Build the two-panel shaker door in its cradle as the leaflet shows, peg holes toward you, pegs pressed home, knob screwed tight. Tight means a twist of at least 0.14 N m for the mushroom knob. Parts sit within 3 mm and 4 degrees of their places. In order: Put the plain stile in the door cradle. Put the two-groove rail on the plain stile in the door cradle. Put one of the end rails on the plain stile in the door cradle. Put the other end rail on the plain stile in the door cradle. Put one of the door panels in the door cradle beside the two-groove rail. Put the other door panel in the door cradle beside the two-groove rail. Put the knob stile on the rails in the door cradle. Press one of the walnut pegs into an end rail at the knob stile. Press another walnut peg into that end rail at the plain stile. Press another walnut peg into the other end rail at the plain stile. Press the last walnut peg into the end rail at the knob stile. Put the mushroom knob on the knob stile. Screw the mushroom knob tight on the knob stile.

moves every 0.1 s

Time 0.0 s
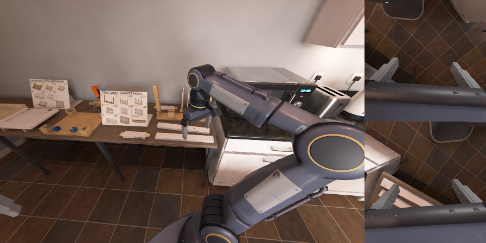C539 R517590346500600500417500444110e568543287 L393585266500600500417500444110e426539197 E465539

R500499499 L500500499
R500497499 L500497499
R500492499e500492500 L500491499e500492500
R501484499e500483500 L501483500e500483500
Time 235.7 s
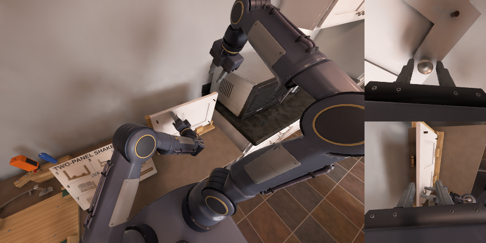C549 R537566373487593534555535424042e567537283 L490626376454499589450418473045e470570295 E471549

L500499499528500448500
L500499499528501448500e484511512
L499499498527501451500
L499500498522501459500
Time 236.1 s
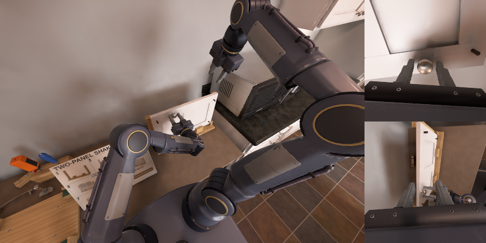C549 R537567373487593534555535424042e567537283 L490626376454499589413485454045e464574300 E471549

L500499498517501469460
L500499499514500474460
L500499499512500478460
L499499499507500487500
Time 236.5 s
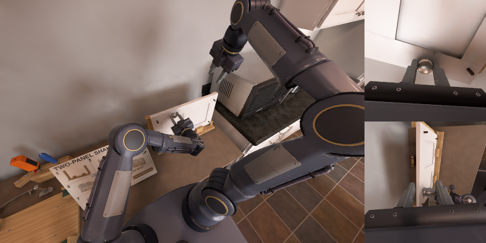C549 R537567373487593534555535424042e567537283 L490626376454499589414524455030e461576302 E471549

L499499498500500500469
L499499498489500521500
L499499498479500540500e511492493
L499499498474499549500
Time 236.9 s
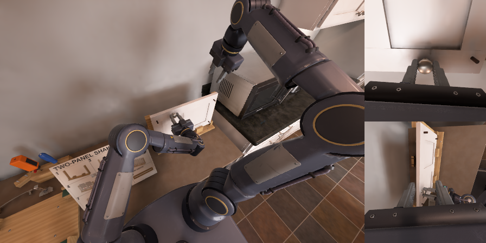C549 R537567373487593534555535424042e567537283 L490626376454499589412484454030e463574300 E471549

L500499499473499551500
L500499499472499552500
L500499498473499552500e515492491
L500499498473499551500
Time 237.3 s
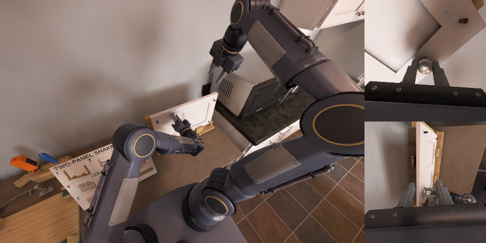C549 R537567373487593534555535424042e567537283 L490626376454499589452416474030e469570296 E471549

L499499499473499552500
L500499498473499551500
L500499498472499552500
L499499499473500551500e511496492
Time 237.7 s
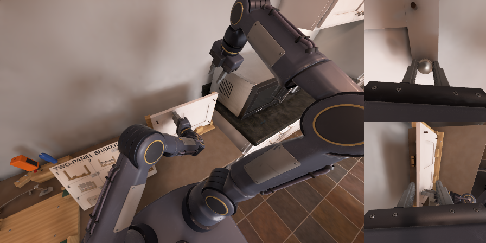C549 R537567373487593534555535424042e567537283 L490626376454499589522403511030e476568292 E471549

L499499499473500552500
L500499498473500551500
L500499499472499552500
L500499499473500551500e511499493
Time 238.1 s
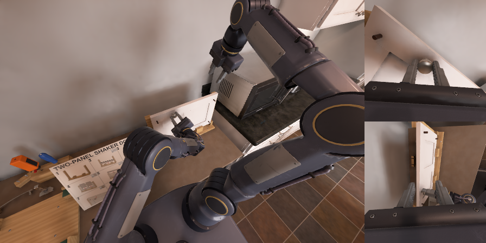C549 R537567373487593534555535424042e567537283 L490626376454500589578452541030e481566288 E471549

L500499498473500552500
L499499498473500553500
L499499499473500552500
L499499499473500551500
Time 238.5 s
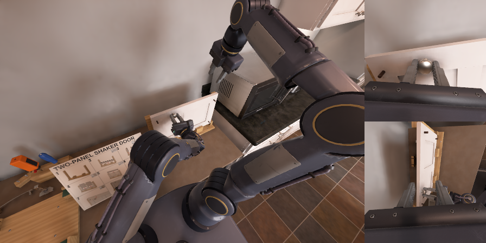C549 R537567373487593534555535424042e567537283 L490626376453499589583534544030e485566285 E471549

L499499499473500551500e508500494
L500499498473500551500
L500499498472500551500
L500499498472500551500
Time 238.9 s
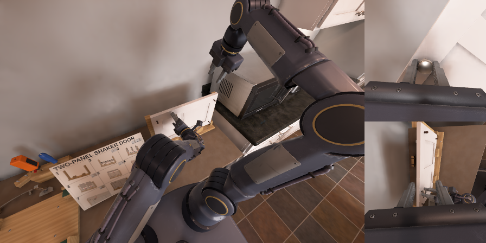C549 R537567373487593534555535424042e567537283 L490626376454500589535592518030e489566281 E471549

L499499498473500551500
L499499499473500552500e508502495
L499499499474499549500
L500499498483499532500
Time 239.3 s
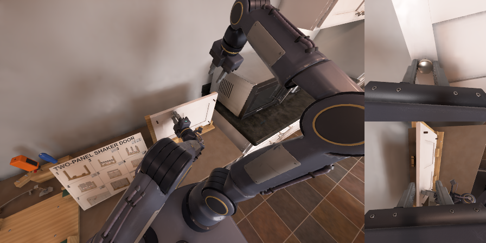C549 R537567373487593534555535424042e567537283 L489626376454499589473595486030e493566279 E471549

L500499498
hold
hold
L500499499501500499515
L500499498503500495500
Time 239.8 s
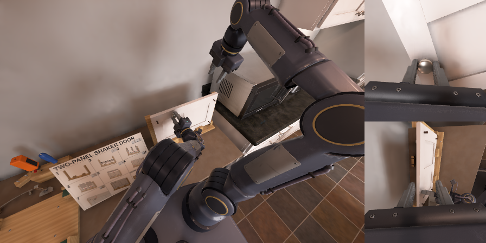C549 R537567373487593534555535424042e567537283 L490626376454499589463591481030e493567278 E471549

L500499498512501478500
L499499499521501460500
L499499499526501451500e490499508
L500499499527500449500
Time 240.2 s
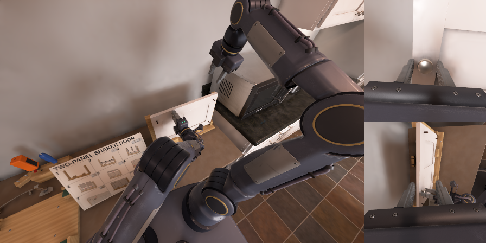C549 R537567373487593534555535424042e567537283 L490626376454500589509599505045e491566280 E471549

L499499498528500448500
L499499498528501449500
L499499498528501448500
L500499499528500449500e488501509
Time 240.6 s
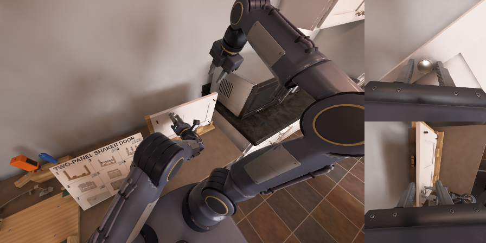C549 R537567373487593534555535424042e567537283 L489626376454499589571559537045e487566283 E471549

L500499499528500449500
L499500499528500448500
L500499499527501449500
L500499498528501448500
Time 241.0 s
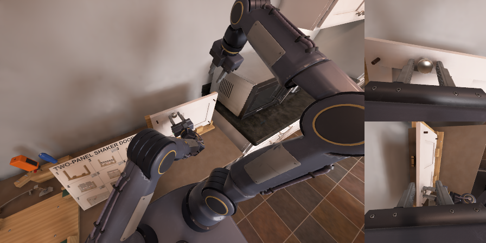C549 R537567373487593534555535424042e567537283 L490626376454499589588491546045e483566286 E471549

L499499498528501449500e487503510
L499499499528501448500
L499499499528500448500
L500499499527500449500
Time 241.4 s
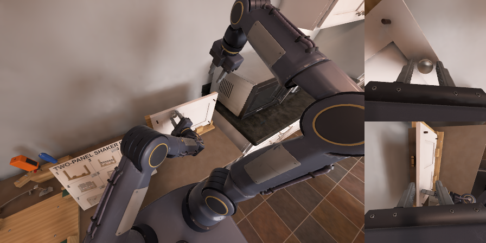C549 R537567373487593534555535424042e567537283 L490626376454499589554421527045e478567290 E471549

L500500498528501448500
L499499498528501448500e484505511
L499499498527501449500
L499499499527500449500
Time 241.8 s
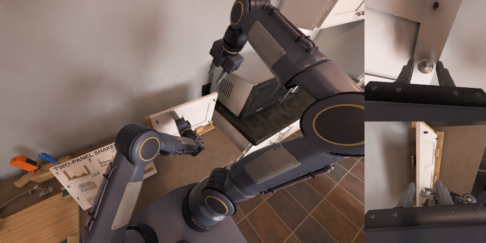C549 R537567373487593534555535424042e567537283 L490626376454499589485402491045e472569294 E471549

L500499499528500449500
L500499499527501450500e485509511
L499499499522501459500
L498499499517500469460
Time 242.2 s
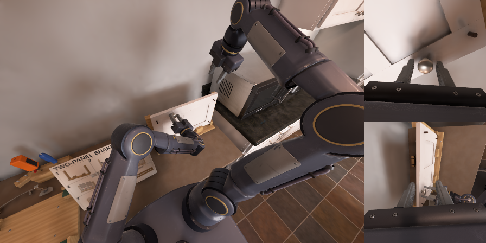C549 R537567373487593534555535424042e567537283 L490626376454499589426445461045e466572298 E471549

L500499498514500474460
L500499498512501477460
L500499498508501486465
L499499499
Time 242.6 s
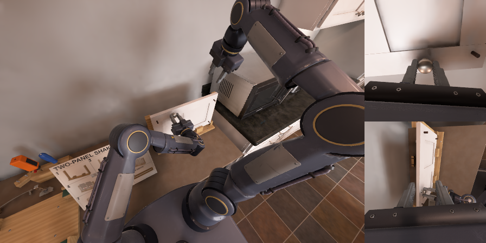C549 R537567373487593534555535424042e567537283 L490626376454499589413483454030e464573299 E471549

hold
L499499499500500500500
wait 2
L499499499499500501500
L499499499497500505500
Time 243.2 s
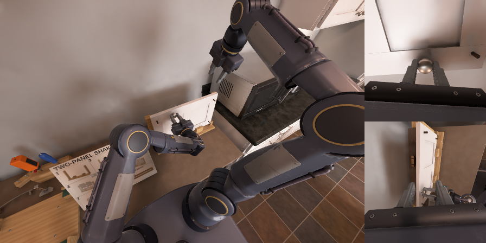C549 R537567373487593534555535424042e567537283 L490626376454499589413483454030e464573300 E471549

L499499499489500522500
L500500499479500540500e511494493
L500499499474499549500
L499499499473499551500
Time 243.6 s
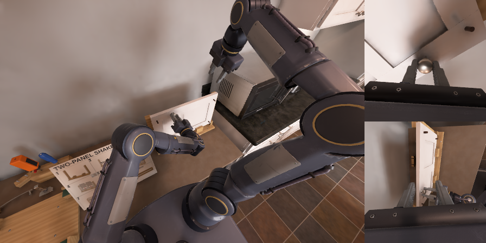C549 R537567373487593534555535424042e567537283 L490626376454499589433435464030e468571297 E471549

L499499498473499551500
L499499499473499551500e514495491
L499499499473499552500
L499499499473499553500
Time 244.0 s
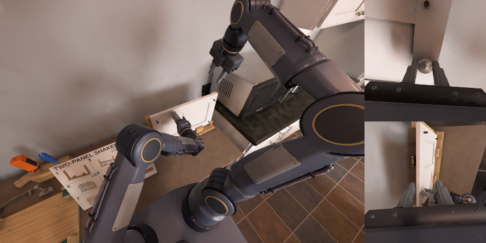C549 R537566373487593534555535424042e567537283 L490626376454499589505400502030e474568293 E471549

L499499499473499552500
L499499499473499552500e513497492
L499499499473500551500
L499499499473500551500
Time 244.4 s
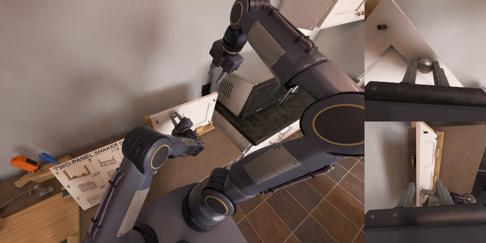C549 R537567373487593534555535424042e567537283 L490626376454500589569437536030e479567289 E471549

L500499499473500553500
L500499499475500549500e510500493
L500499499480500539500
L499499499486500526500
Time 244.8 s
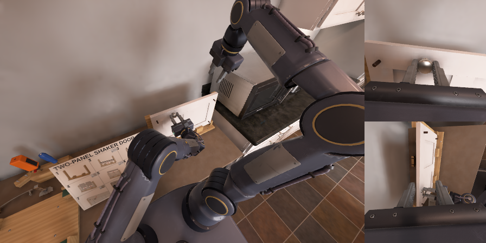C549 R537566373487593534555535424042e567537283 L490626376453499588588501547030e484566286 E471549

L500499499490501519500
L500499499491501517500
L500499498491500517500
L500499498491500518500
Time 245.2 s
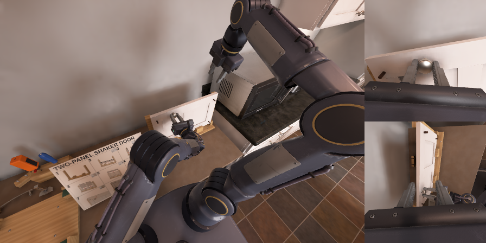C549 R537566373487593534555535424042e567537283 L490626376454499589585529544030e486566284 E471549

L500499499489500520500
L500499499488500523500
L500499498487500525500
L499499498487500526500
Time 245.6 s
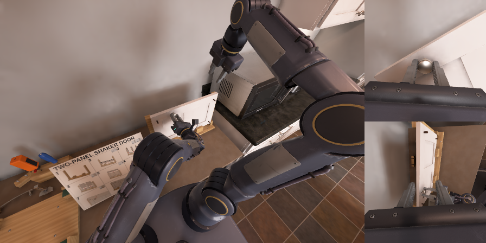C549 R537566373487593534555535424042e567537283 L490626376454499589572558538030e488566283 E471549

L499499498486500526500
L499499499486500525500e503500499
L499499499487499525500
L499499499488499524500
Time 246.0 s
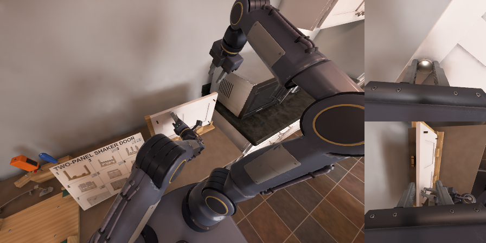C549 R537567373487593534555535424042e567537283 L490626376454499589542588523030e489566282 E471549

L499499499503500494500
hold
hold
hold
hold
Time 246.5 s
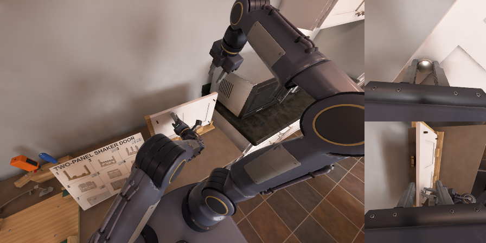C549 R537567373487593534555535424042e567537283 L490626376454500589549583526030e489566281 E471549

L500499498498500505500
L500499498495500510500
L499499499493500514500
L499499499493500514500
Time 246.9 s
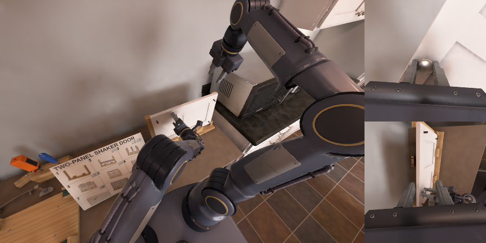C549 R537567373487593534555535424042e567537283 L490626376454500589537591520030e490566281 E471549

L499499499495500509500
hold
hold
L500499498500500500516
hold
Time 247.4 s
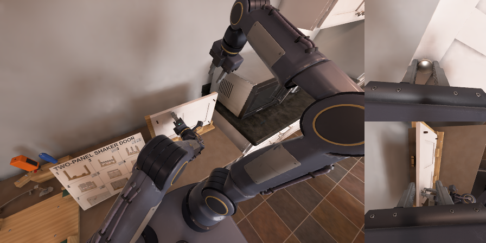C549 R537567373487593534555535424042e567537283 L490626376454500589533593517030e490566281 E471549

hold
hold
L500499498501500499500
hold
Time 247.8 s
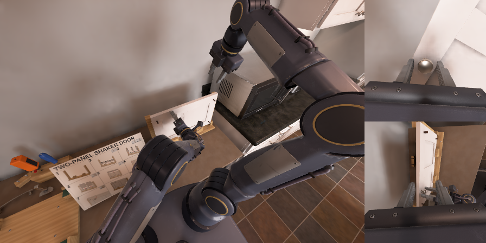C549 R537567373487593534555535424042e567537283 L490626376454500589534593517046e490566280 E471549

hold
L500499497
L504499491
L508499483
